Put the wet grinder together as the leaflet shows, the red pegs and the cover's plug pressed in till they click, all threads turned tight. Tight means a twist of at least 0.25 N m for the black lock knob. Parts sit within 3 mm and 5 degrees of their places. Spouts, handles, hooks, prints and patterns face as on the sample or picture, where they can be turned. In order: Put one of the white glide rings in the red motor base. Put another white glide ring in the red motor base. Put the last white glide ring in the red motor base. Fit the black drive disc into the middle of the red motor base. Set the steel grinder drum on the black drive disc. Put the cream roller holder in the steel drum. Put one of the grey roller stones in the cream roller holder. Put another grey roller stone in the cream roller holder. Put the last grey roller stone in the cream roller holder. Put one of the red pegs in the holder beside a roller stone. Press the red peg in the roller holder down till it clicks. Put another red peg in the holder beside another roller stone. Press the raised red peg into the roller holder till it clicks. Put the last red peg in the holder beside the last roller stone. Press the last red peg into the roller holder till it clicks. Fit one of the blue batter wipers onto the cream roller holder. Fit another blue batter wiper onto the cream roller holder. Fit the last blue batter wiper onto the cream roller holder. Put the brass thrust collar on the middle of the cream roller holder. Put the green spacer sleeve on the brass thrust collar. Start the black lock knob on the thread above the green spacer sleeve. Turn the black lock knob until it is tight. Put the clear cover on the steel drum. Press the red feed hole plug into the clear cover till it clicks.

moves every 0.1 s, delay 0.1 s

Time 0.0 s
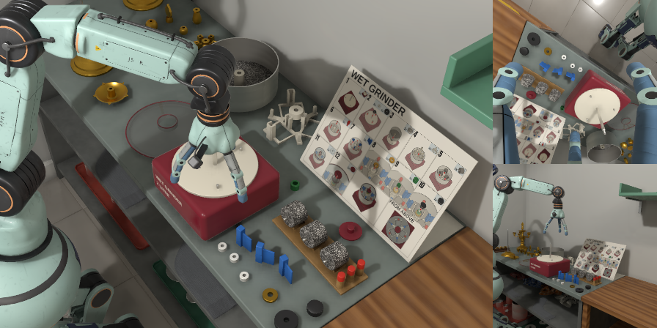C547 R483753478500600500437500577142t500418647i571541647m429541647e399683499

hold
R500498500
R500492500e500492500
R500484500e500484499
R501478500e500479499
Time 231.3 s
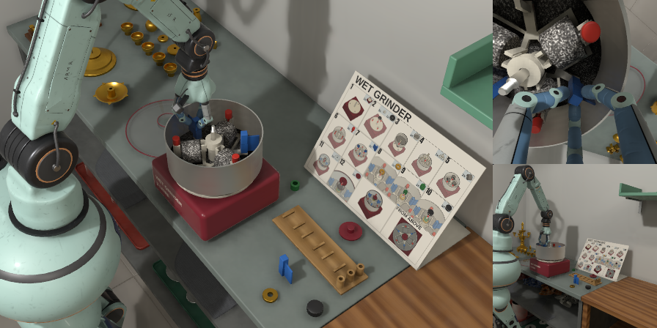C547 R468789556497600504440495580020t500483646i516510647m484509647e427660514

R502465495499509500500
R512471482499513501500t500499500
R523481468499515501500
R529490460499515500500
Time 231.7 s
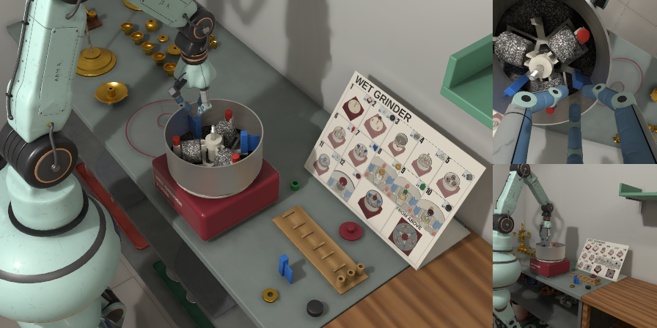C547 R470776553498600504451496587023t500481647i517510647m483510647e421656507

R530496458499515500500
R530499457499514500500
R530502457498514500500
R531505456498514500500
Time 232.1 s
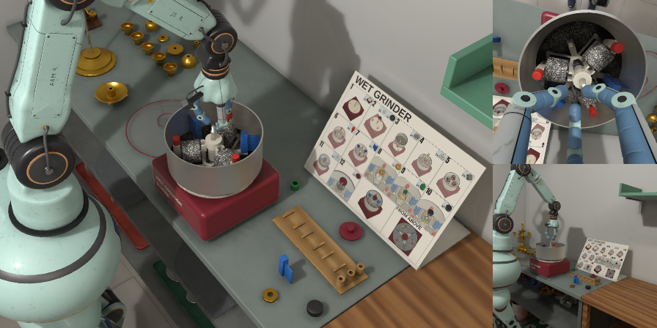C547 R483773535498600504471496596023t500481647i517510647m483510647e423655501

R531508457499515499500
R530512458499515499500
R529516459498514499500
R529520460498514500500
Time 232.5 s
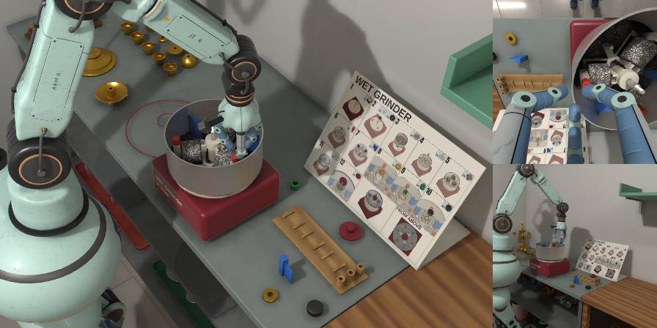C547 R496776515498600503493497600023t500481647i517510647m483510647e431657498

R528522461499514500500
R528524461499514499500
R527525462499515499500
R526527463499515499500
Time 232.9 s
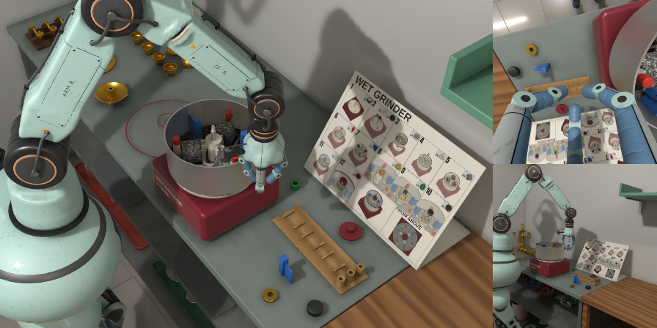C547 R508785498498600502515498599023t500481647i517510647m483510647e444663494

R525530465498514499500
R520538473498515499500
R513545482499516499500
R506546492499514499500
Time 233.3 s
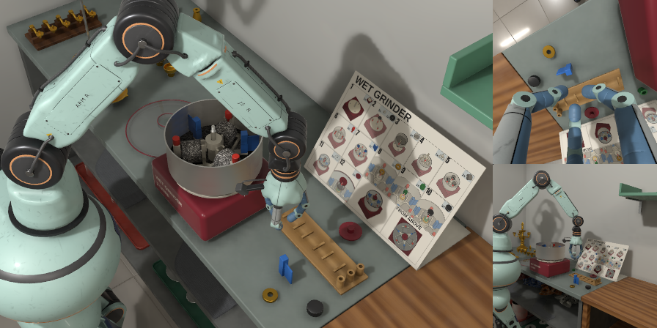C547 R518799483499600501537499593023t500481647i517510647m483510647e458673488

R502542498499511499500
R500531501500507499500
R500519501
R499509500
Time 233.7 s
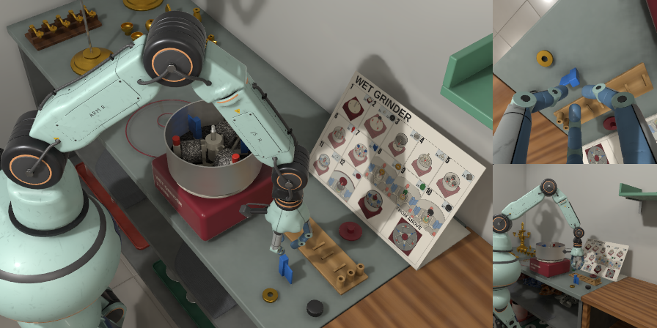C547 R520817481500600501552500585023t500481647i517510647m483510647e468684486

hold
hold
hold
R501508500499501500500
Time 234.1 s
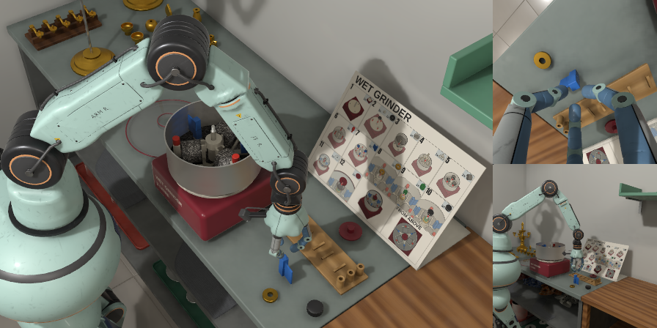C547 R519819481500600501552499585023t500481647i517510647m483510647e469685486

R501516500
R500518500
R500516500
R500514500
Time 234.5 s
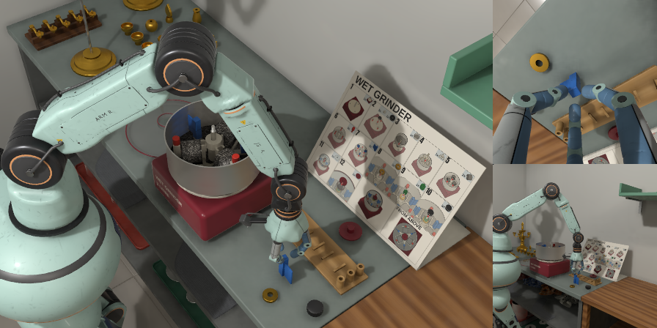C547 R520825481500600500553500585023t500481647i517510647m483510647e471688486

R500512500
R500507500
hold
hold
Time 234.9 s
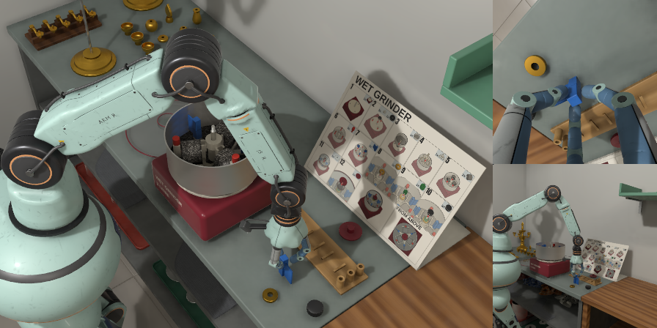C547 R520829481500600500553500585023t500481647i517510647m483510647e474692486

hold
Rt500505500i495497500m504497500
hold
Rt500505500i495497500m505497500
Rt500499500i495497500m500500499
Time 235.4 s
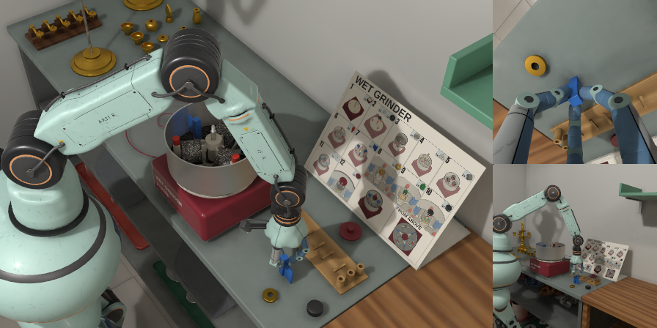C547 R520829481500600500553500585017t500484647i513508647m485509647e474692486

Rt500508496i490494494m511494494
Rt500516491i481489487m520488487
Rt500517491
Ri485491490
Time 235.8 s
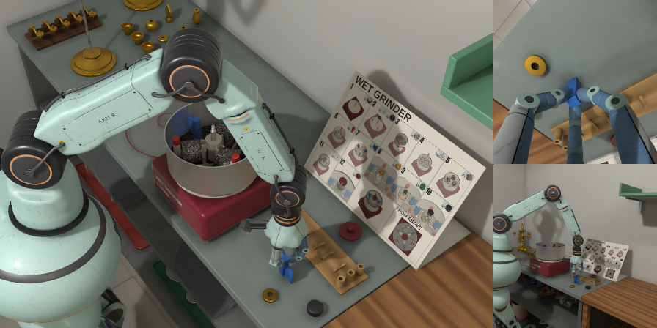C547 R520829481500600500553500585012t500485646i510506646m487508646e474692486

Rm518488489
hold
Rm517487489
R500499500
R498491501500501500500
R495481504500503500500
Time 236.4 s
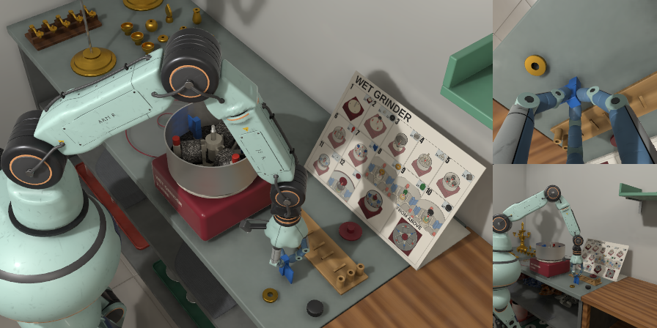C547 R520829481500600500553500585011t500485646i510505646m487508646e474692486

R489471510500506500500
R483463515500509501500
R479457518500511501500t500516492i484491490m518486488
R478455519500512500500t500518490i482490487m520484485
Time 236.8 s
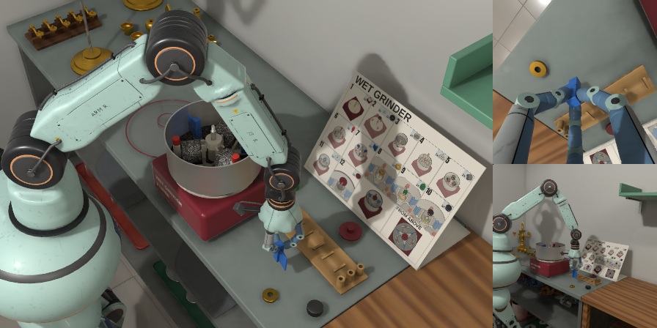C547 R515817485500600500560500580011t500485646i510505646m487508646e466682489

R478455520500512500500t500520488i480489485m523483483
R478455520500512501500t500521488i479488484m524482482
R478456519500512501500i480488485
R478456519500512501500
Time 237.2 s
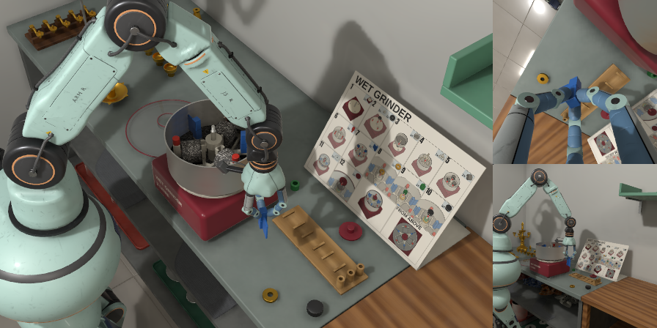C547 R506797493500600499574500568011t500486646i509505645m487508646e449667493

R478456519501512501500
R478456519501512501500
R479456519500512501500
R478456521500513500500
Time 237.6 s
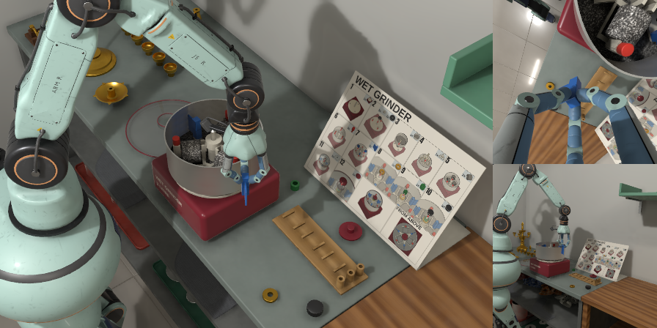C547 R496778502500600500585500553011t500486646i509505645m487508646e431657495

R473464524500514500500
R469476527500515501500
R468498530500515501500t499521488i480488486m523481482
R469520529500514501500
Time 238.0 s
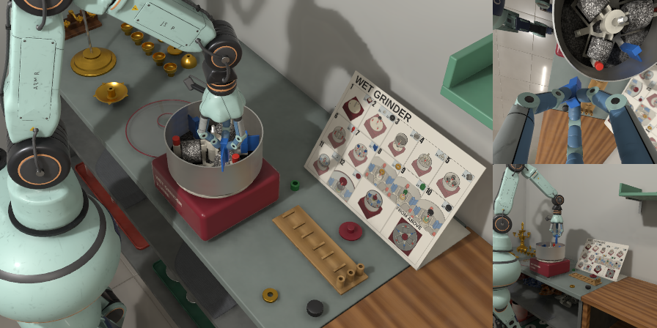C547 R485762512501600499594500534011t500486646i509505645m487508646e413651494

R473530525501512501500
R478532520501510501500
R487526512501508500500
R495519504501505500500
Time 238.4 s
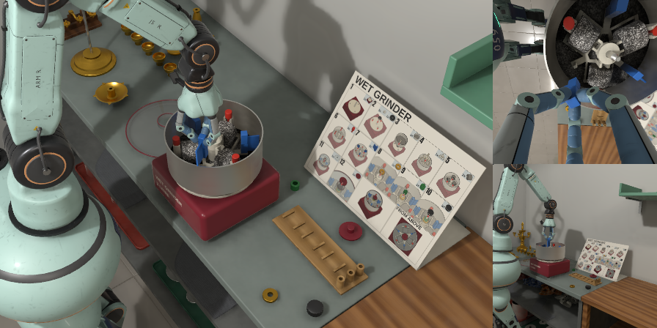C547 R473773524500600499599500516010t500486646i509505645m487508645e413652496

R498514499t499520489i479490486m520478484
R499507497500500501500
Rm517476484
hold
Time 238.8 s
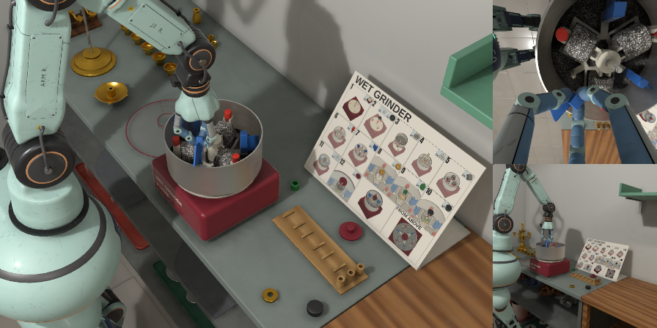C547 R472777526500600499599500511010t500487645i511505646m491511644e416652498

R499506496i478490485m516475484
R498513495501501500500
R496520494501502500500t500519490i476487482m521482485
R496522493
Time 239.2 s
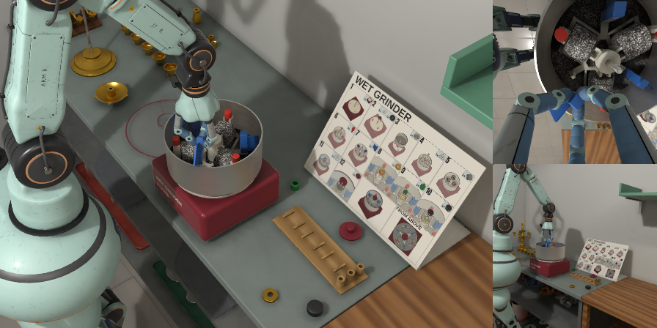C547 R472778526501600500599499510010t500487645i511505646m492511644e417653498

R497519492501501500500
R499515493502500499500i473490481m511479489
R500513496504500499500t500518490i474494483m502481495
R500514499504500499500t500516491i480499489m491485503
